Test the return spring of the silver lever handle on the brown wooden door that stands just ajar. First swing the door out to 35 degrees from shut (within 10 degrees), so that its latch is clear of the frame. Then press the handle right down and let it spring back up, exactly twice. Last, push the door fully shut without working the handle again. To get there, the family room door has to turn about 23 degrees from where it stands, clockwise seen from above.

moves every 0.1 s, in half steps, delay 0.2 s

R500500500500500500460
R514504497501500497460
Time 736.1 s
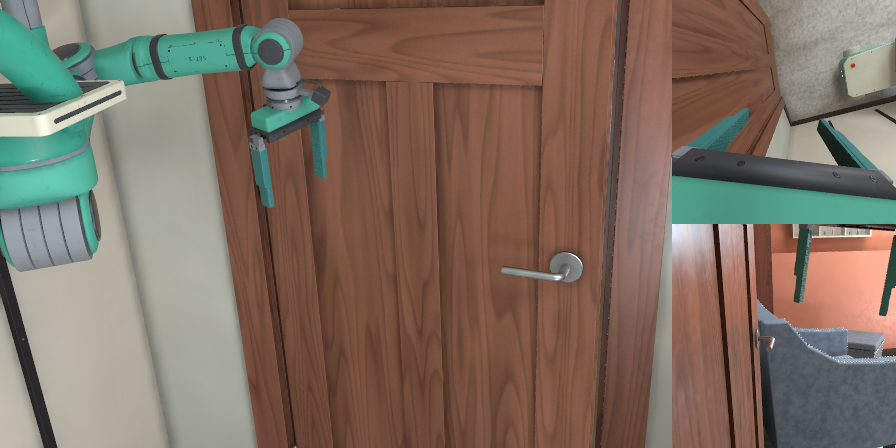C522 R466623591500599516431511429128e371562596

R534510493501498493460
R561520490501498487460
R587528486501498482500e548524513
R601530482502496480500e558524511
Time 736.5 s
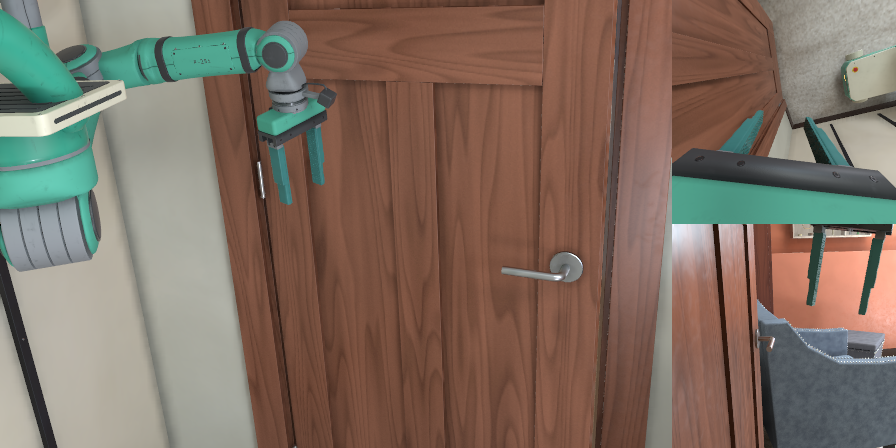C522 R471624589503598517432515428062e374563596

R605530481503496477500e558530511
R605532481503498477500e558534509
R605532481505498476500e559536508
R605532481505496476500e560538504
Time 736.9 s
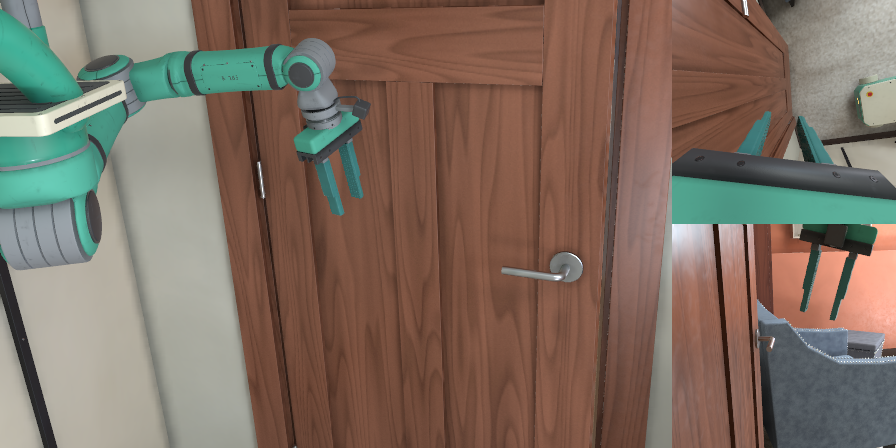C522 R493631585518597519437526427048e386569599

R605530481503496475500e561538501
R605530481503496475500e560540499
R605530481503496477500e561542496
R605530483503498477500e562544494
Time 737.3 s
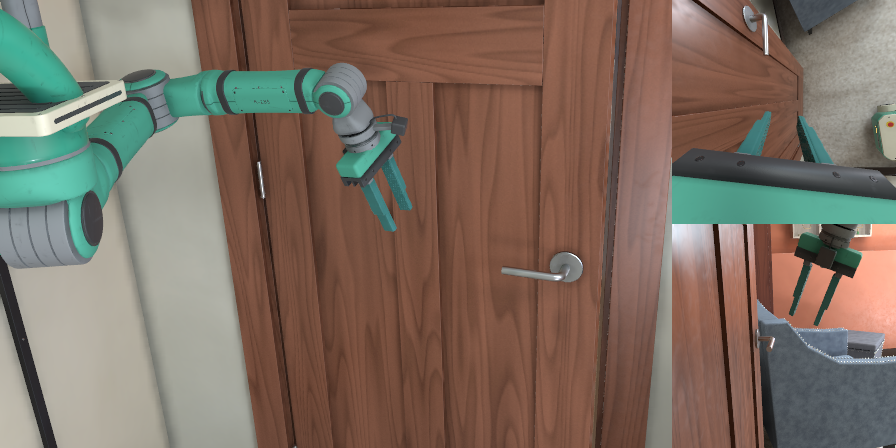C522 R516638581533592522444538426048e401577600

R603532483505498474500e559548491
R602534486504496472500e555554491
R600538491504496472500e551560488
R594546498504496479500e551558483
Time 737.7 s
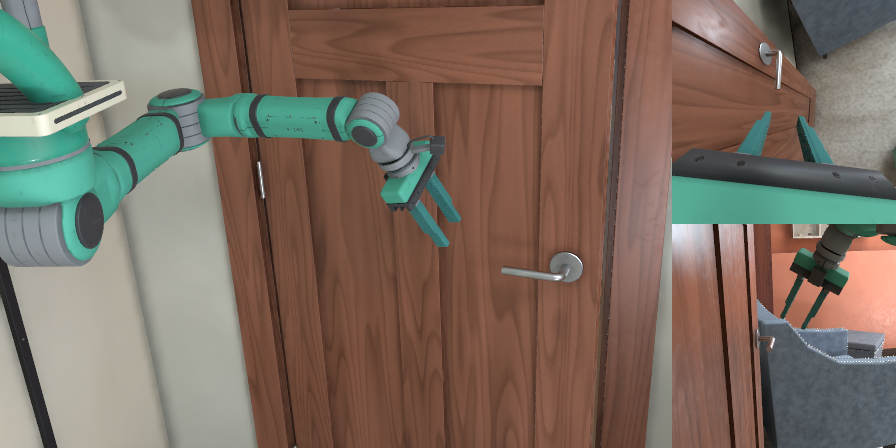C522 R540645577548584525453548426048e415586598

R584554504e556548479
R564552508e546536481
R544542512e529528486
R523528510e514518492
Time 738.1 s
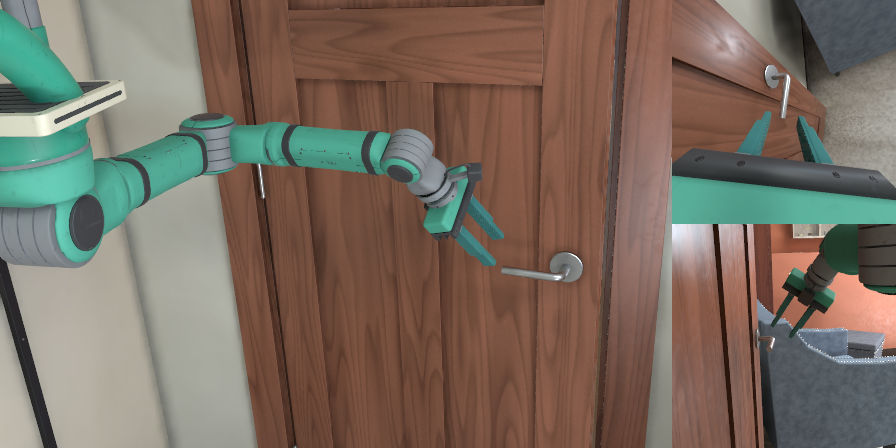C522 R559656576556578527461554426048e428598594

R509512505
R502500504
hold
hold
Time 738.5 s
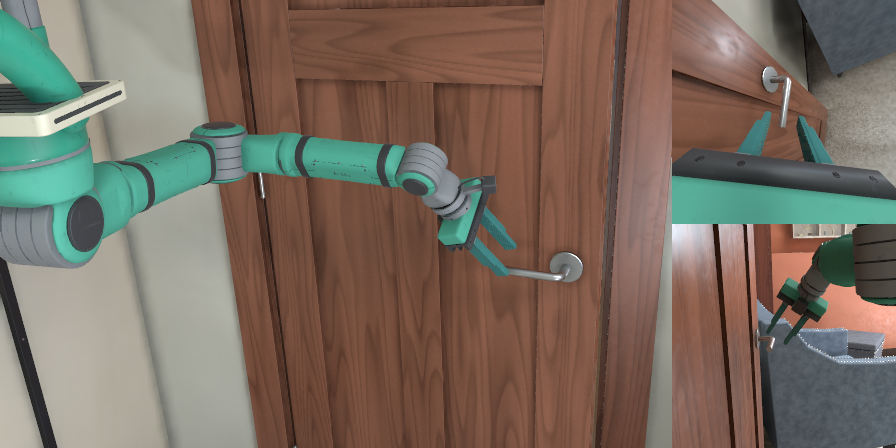C522 R564661578557578528461555426048e433602592

hold
R509512505
R520526507
R530536509
R533540512
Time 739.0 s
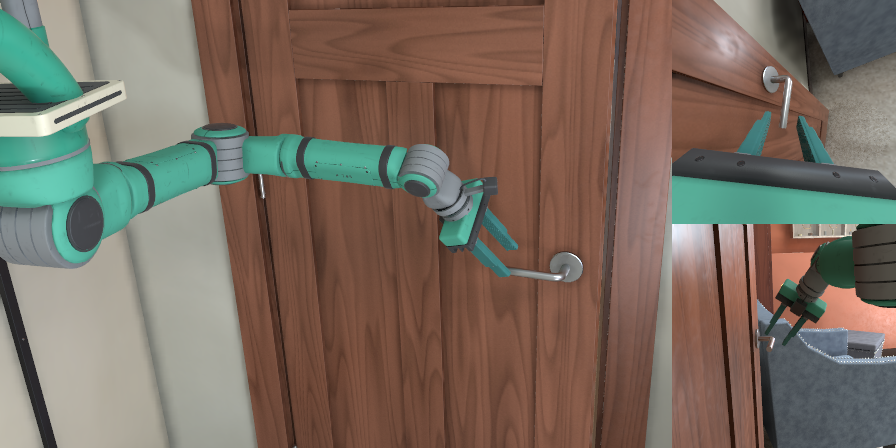C522 R565663579557578528461555426048e433602592

R529536512
R523530510
R517524510e512510493
R514520507499500498460e510506494
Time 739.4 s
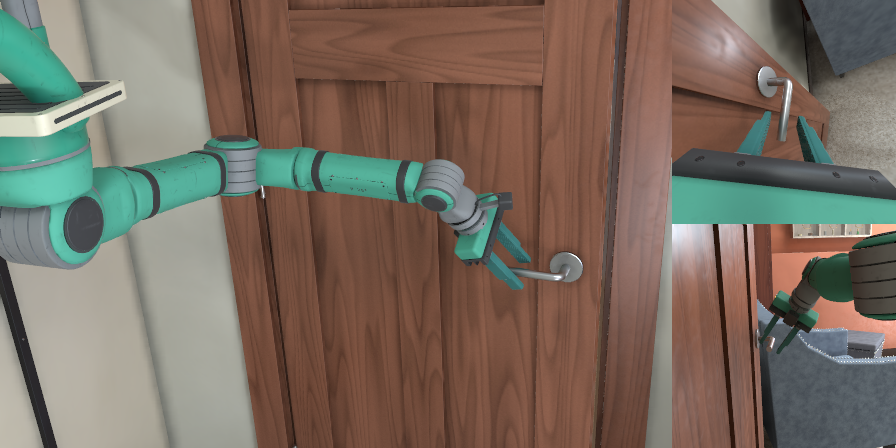C522 R572671581557578528461555426048e438607589

R510512503499500498460
R505504502500500500460
R502500499500500500484
hold
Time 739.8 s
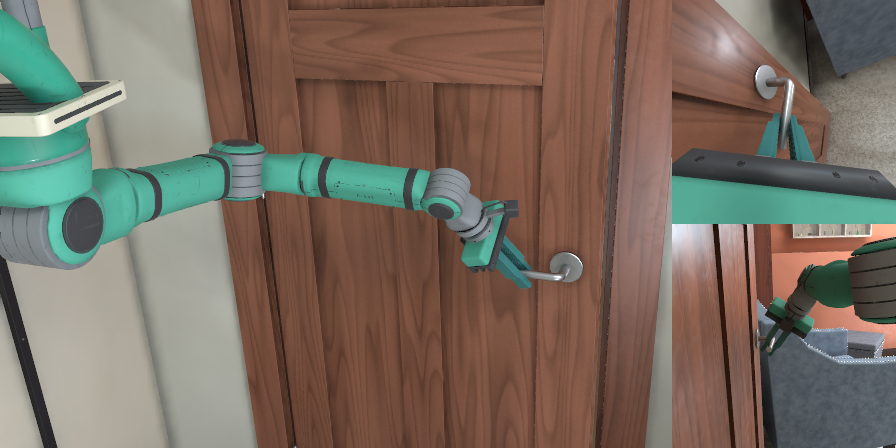C522 R574675582557577528461555426016e441609587

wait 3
R493500488500504500500
R485500474500506500500
R472502453500510500500
R463502442500512500500
